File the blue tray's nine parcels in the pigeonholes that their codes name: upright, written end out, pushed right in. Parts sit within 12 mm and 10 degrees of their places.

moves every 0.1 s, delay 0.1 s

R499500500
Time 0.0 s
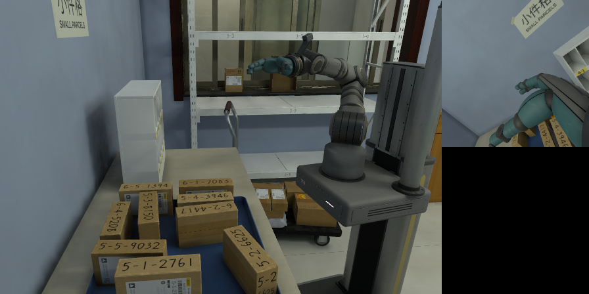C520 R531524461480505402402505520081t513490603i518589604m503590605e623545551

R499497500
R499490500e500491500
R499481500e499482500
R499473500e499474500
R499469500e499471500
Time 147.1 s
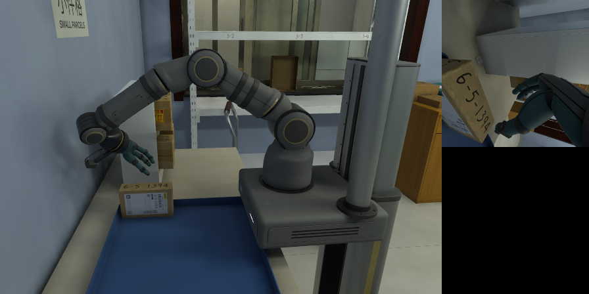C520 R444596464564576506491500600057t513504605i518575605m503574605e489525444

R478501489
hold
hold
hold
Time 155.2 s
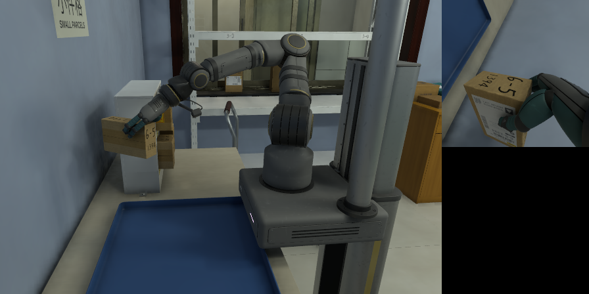C520 R443566456436572526460497409039t513514605i518566605m503566605e552517499

R493495503502475502500e482550527
R492494503502475502500e481537517
R490493504503476502500e478526510
R488493504503477502500e476518506
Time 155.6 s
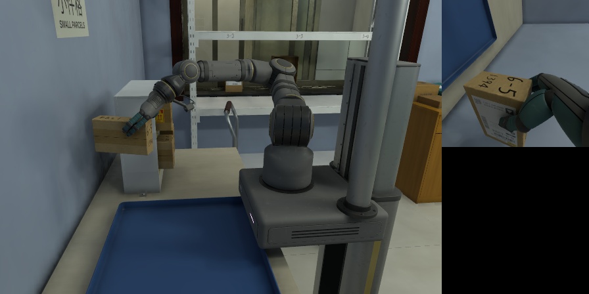C520 R440564457430571508487499401039t512514604i518566605m503566605e546535510

R484493503502481502500e475507501
R481493502501487502500e477499498
R485495500e484493496
hold
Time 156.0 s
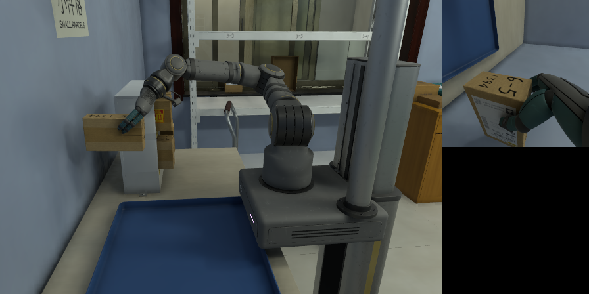C520 R434562457428569494509501400039t512514604i518566605m503566605e536539511

hold
hold
R499499501500500500500
Rt502525493
hold
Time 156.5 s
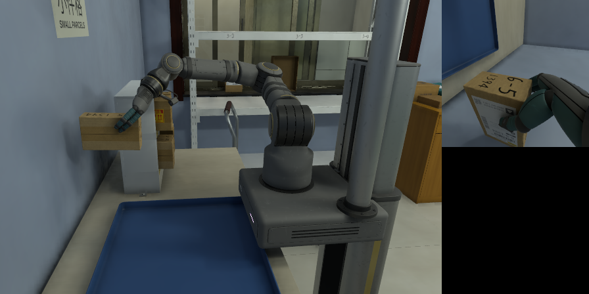C520 R434562457428569494509501400039t512514604i518566605m503566605e536538511

hold
B497500500
B488500500
B475500500
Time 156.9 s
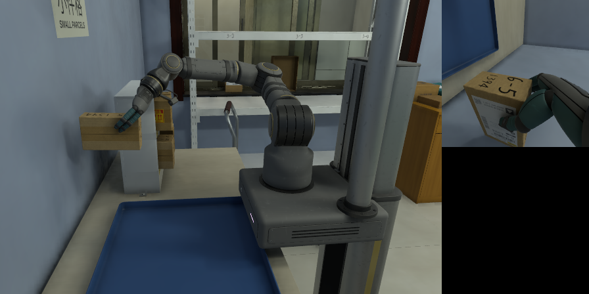C520 R435562457428570494509501400039t512514604i518566605m503566605e538538511

B461500501
R504498500 B450500501
B442500501
B437500500
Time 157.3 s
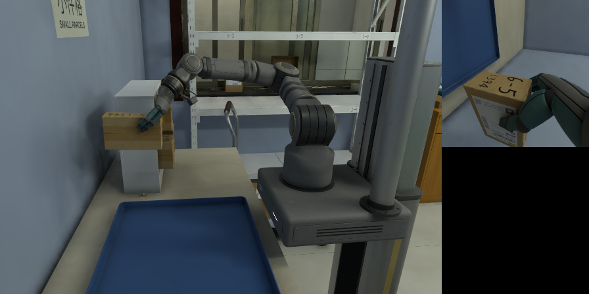C520 R451562459428569494510501400039t512514604i518566605m503566605e550538512

B434500501
B434500501
B438500501
B445500500
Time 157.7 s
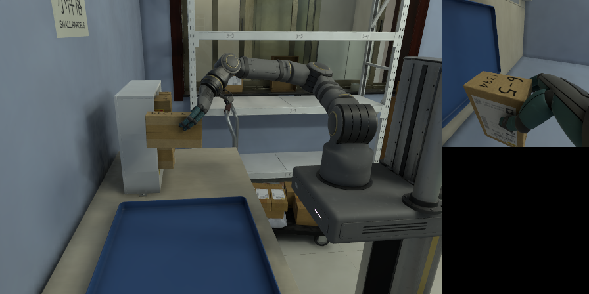C520 R479561462428569494510501400039t512514604i518566605m503566605e577538515

B455500500
Rt503525494 B467500501
B480500501
B492499500
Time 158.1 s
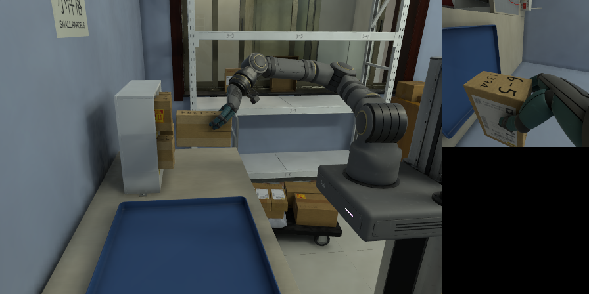C520 R496561463428569493510501401039t513514604i518566605m503566605e596538518

B499494500
B501485500
B500475500
B500466499
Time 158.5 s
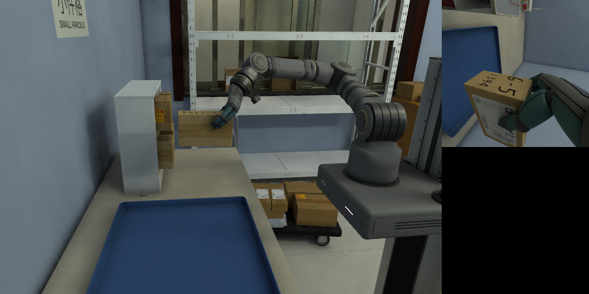C520 R496562468428569494510501401039t513514604i518566605m503566605e598538523

B500457500
B500449500
B500443500
B500438499
